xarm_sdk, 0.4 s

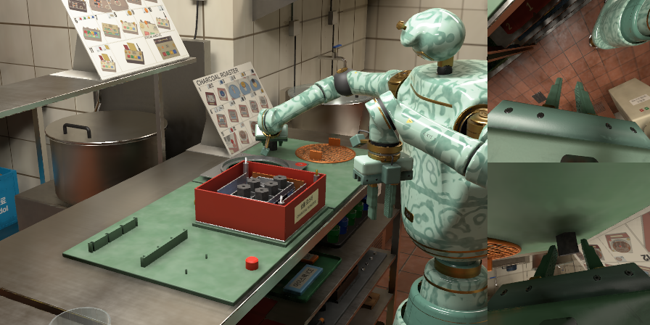R 407 -656 890, -17 -78 -60, 98 -22 0, 46. L 368 343 1038, 0 0 -100, -99 -13 0, 25. Base. Camera 818 1520 1567, -13 -94 -32, -99 14 -1
right.set_servo_cartesian([406.8, -656.5, 889.7, 180.0, 53.0, 77.4])
right.set_gripper_position(355)
left.set_servo_cartesian([367.6, 343.2, 1037.8, -179.9, 0.1, -82.5])
left.set_gripper_position(197)
base.move(0.0, 0.0, 0.0)

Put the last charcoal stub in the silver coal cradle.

right.set_servo_cartesian([406.3, -656.3, 896.0, 180.2, 52.1, 77.7])
right.set_gripper_position(436)
left.set_servo_cartesian([367.5, 343.3, 1037.8, -179.8, 0.1, -82.5])
base.move(0.0, -0.1, 0.0)
